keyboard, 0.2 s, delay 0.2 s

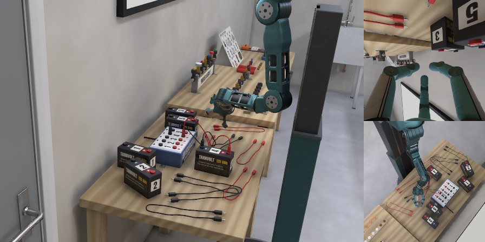R 197 734 1923, -37 39 84, -85 -51 -13, 26, tips 0 -21 152, 18 11 153, -19 11 153. Base. Camera 888, 3 39 92, 100 -6 0

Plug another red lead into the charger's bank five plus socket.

> d3 f15 s10 q7 l12 x1
